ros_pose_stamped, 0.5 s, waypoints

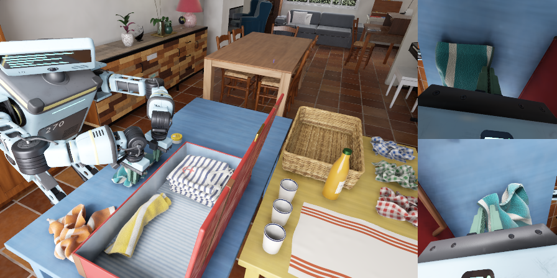R 575 -83 29, -18 0 -98, -98 -1 18, 13. L 575 78 32, -17 0 -99, 99 0 -17, 3. Base. Camera 1166 -675 740, -35 77 -54, 90 44 4
right_pose: {position: {x: 0.5749, y: -0.0835, z: 0.0289}, orientation: {x: 0.709, y: -0.700, z: -0.063, w: 0.063}}
right_gripper: {position: 0.0129}
left_pose: {position: {x: 0.5751, y: 0.0775, z: 0.0315}, orientation: {x: -0.705, y: -0.704, z: 0.057, w: 0.060}}
left_gripper: {position: 0.0026}
base: {forward: 0.0000, left: 0.0000, turn_left: 0.000}

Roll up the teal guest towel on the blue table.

right_pose: {position: {x: 0.5736, y: -0.0972, z: 0.0215}, orientation: {x: 0.709, y: -0.700, z: -0.063, w: 0.064}}
right_gripper: {position: 0.0131}
left_pose: {position: {x: 0.5751, y: 0.0775, z: 0.0316}, orientation: {x: -0.705, y: -0.704, z: 0.058, w: 0.061}}
left_gripper: {position: 0.0004}
base: {forward: 0.0001, left: -0.0001, turn_left: 0.000}
